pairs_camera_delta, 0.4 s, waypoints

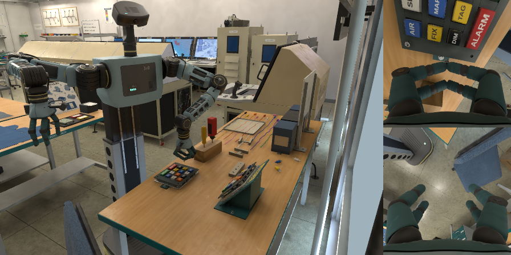R -526 34 958, 2 94 35, 7 35 -94, 78, tips 19 -47 131, 19 47 131, -19 47 131, -19 -47 131. L -33 172 1413, 5 90 42, -94 -10 33, 0, tips 19 7 109, 19 -8 109, -19 -6 108, -19 5 108. Base. Camera 703, -1 -94 -35

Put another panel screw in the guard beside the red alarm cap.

R: position x=+0 y=+1 z=+0 grip=+1 thumb thumb_x=+0 thumb_y=+0 thumb_z=+0 index index_x=+0 index_y=+0 index_z=+0 middle middle_x=+0 middle_y=+0 middle_z=+0 ring ring_x=+0 ring_y=-1 ring_z=+0 | L: position x=-38 y=+7 z=+4 rotation rx=+0.0 ry=+10.6 rz=+4.4 grip=+1 thumb thumb_x=+0 thumb_y=-4 thumb_z=-2 index index_x=+0 index_y=+5 index_z=-4 middle middle_x=+0 middle_y=+5 middle_z=-3 ring ring_x=+0 ring_y=-5 ring_z=-3 | base forward=+0 left=+0 turn_left=+0.0
